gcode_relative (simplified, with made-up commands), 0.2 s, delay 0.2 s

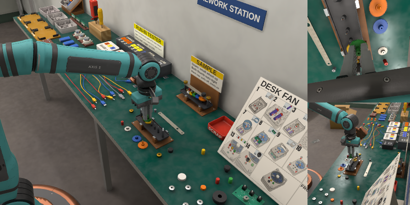R 559 -257 889, 0 0 -100, -96 26 0, 9. Camera -124 -869 1639, 61 52 -60, 64 -76 0

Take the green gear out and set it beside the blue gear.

G91 G1 X-23.0 Y14.5 Z-21.1 A0.0 B0.0 C0.0 S0.5
